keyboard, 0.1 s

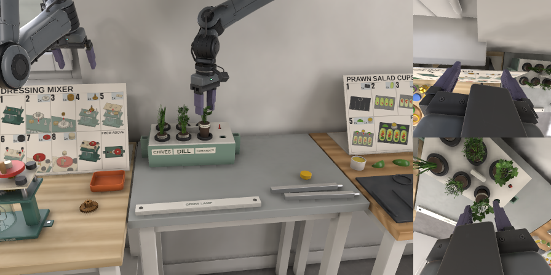R -2 419 1058, -1 100 0, 65 0 76, 48. L -429 285 1112, 0 94 34, 100 0 0, 94. Base. Camera 617, 0 45 89, 100 -1 0

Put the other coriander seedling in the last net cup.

R> f8 x2
